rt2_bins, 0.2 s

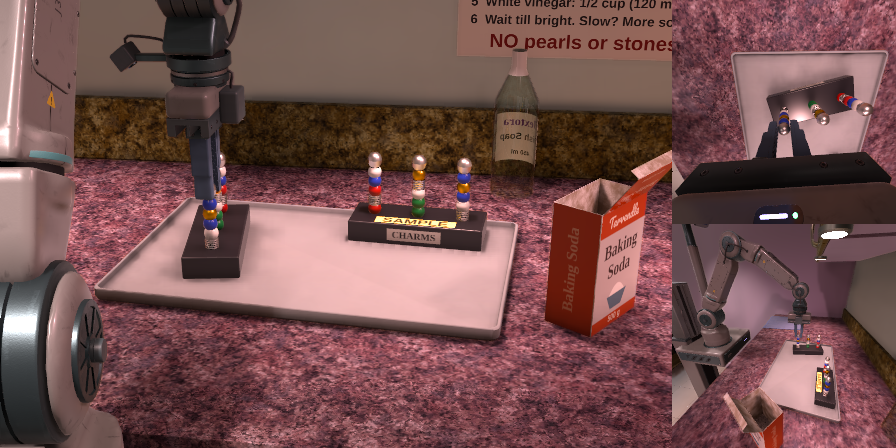R 562 6 111, 0 0 -100, 100 -1 0, 18. Base. Camera -440 -298 494, 91 14 -39, 15 -99 -1

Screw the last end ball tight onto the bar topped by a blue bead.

0 128 128 128 128 128 128 221 128 128 128
